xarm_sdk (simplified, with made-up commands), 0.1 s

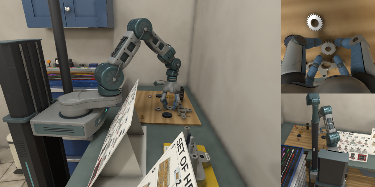R 528 287 842, 0 0 -100, 77 63 0, 54, tips 0 -37 158, 36 0 157, 0 36 157, -36 0 157. Base. Camera 447 -700 1292, -10 93 -36, 99 11 0
arm.set_servo_cartesian([527.9, 286.8, 842.2, -179.9, 0.0, 129.4])
arm.set_gripper_position(284)
arm.move_thumb(0.0, -36.6, 157.7)
arm.move_index(36.5, 0.0, 157.0)
arm.move_middle(0.0, 35.9, 157.1)
arm.move_ring(-35.9, 0.0, 157.1)
base.move(0.0, 0.0, 0.0)

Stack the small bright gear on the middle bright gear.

arm.set_servo_cartesian([527.9, 286.9, 830.1, -179.9, 0.0, 129.4])
arm.move_index(36.2, 0.0, 157.0)
arm.move_middle(0.0, 36.0, 157.1)
arm.move_ring(-35.7, 0.0, 157.1)
